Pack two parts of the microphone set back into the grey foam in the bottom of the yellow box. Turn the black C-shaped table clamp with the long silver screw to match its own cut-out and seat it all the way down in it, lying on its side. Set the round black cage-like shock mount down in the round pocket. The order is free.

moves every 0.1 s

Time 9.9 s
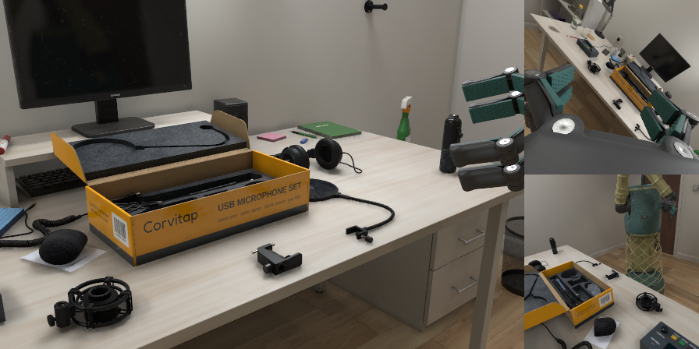C519 R555534390417531546535465587112e618427444

hold
R498502504499501499500
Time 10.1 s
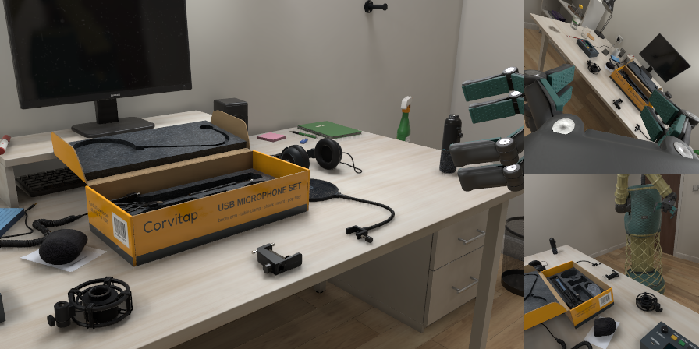C519 R555534390417531546535465587112e618427444

R494506511498502499496
R489512522496505498500
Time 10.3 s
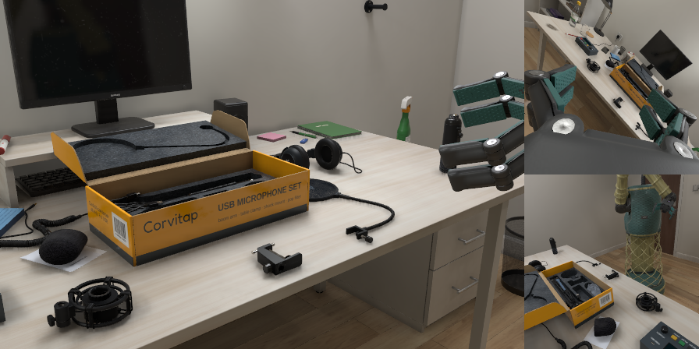C519 R553536393419533548537466587108e617428446

R484517531494507497496
R480521537493508496500
